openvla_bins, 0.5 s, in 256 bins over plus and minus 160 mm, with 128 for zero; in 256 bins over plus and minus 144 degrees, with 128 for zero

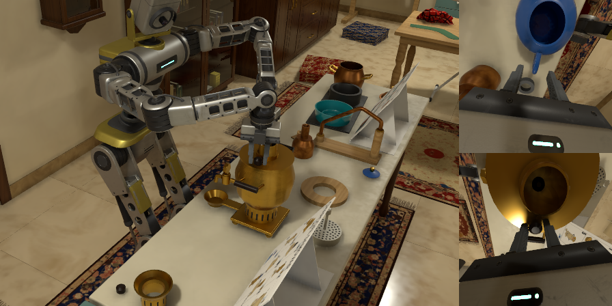R 84 19 1483, -5 85 52, 99 11 -8, 31. L 129 -73 1969, -6 85 53, -88 -29 37, 48. Base. Camera 1056, 5 -85 -52

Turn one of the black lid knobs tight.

128 128 127 131 83 100 71 128 128 128 128 128 128 111 128 128 128
